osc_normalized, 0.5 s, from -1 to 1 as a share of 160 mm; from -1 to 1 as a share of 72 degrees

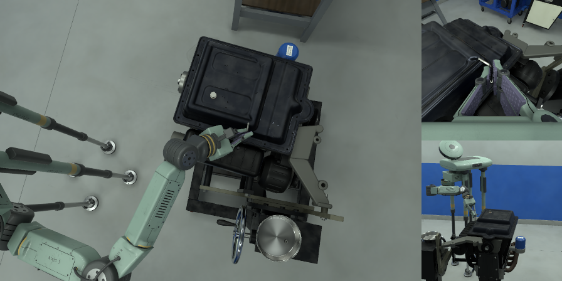R 395 729 1023, 14 78 -60, 98 -18 0, 4. Camera 476 552 1885, -14 9 -99, 56 83 0

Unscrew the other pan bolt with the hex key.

[0.032, 0.009, 0.007, 0.000, 0.001, 0.445, 1.00]
